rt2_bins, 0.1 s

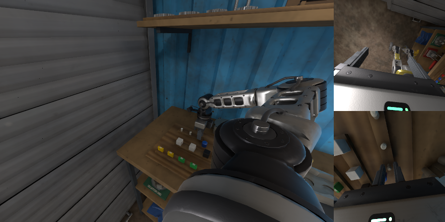R 197 -590 39, 0 0 -100, -1 -100 0, 23. L 340 301 354, 0 0 -100, 0 -100 0, 110. Base. Head -58 32. Camera 87 -76 506, 45 -72 -53, -85 -53 0

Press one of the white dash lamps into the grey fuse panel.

0 128 128 128 128 128 128 255 128 128 128 128 128 128 0 128 128 128 128 128
